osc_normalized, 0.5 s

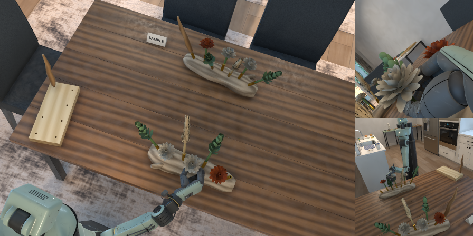R 674 -32 158, 65 75 -14, 76 -64 11, 6, tips 19 42 148, 30 65 150, 8 68 150, -13 51 67. Camera 146 -364 1746, 35 31 -89, 78 -62 9

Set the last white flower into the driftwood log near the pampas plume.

[0.034, 0.024, -0.150, -0.005, -0.018, 0.001, 1.00, 0.000, 0.000, 0.000, 0.000, 0.000, 0.000, 0.000, 0.000, 0.000, 0.000, 0.000, 0.000]
